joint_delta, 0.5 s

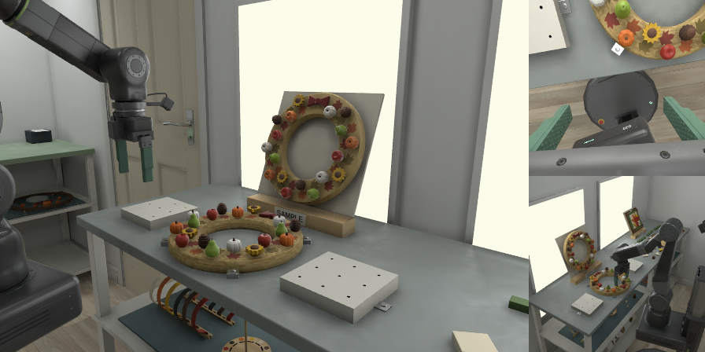R joints 8 8 113 -1 59 10, 339 -109 186, 0 -1 -100, -32 -95 1, 110. Torso joints 443. Base. Camera -280 -783 384, 85 48 -23, 49 -87 0

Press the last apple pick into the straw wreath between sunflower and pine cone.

R464482499505520534500
